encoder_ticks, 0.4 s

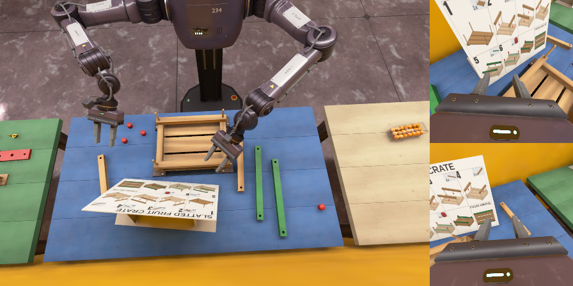R joints 93 83 -85 118 -58 -37 -50, 577 -405 225, 78 -25 -58, -30 -95 0, 46. L joints 99 32 -106 87 -28 -1 -79, 667 -14 166, 53 -58 -62, -74 -67 -1, 50. Torso joints 702. Base. Camera 887 -13 975, -35 1 -94, 6 100 -1
3107,2994,1087,3387,1385,1629,1474,46,3171,2409,838,3043,1734,2033,1144,50,702,0,0,2048

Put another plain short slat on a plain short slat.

3106,2994,1086,3387,1386,1628,1474,46,3174,2457,826,3082,1711,1886,1253,50,703,0,0,2048
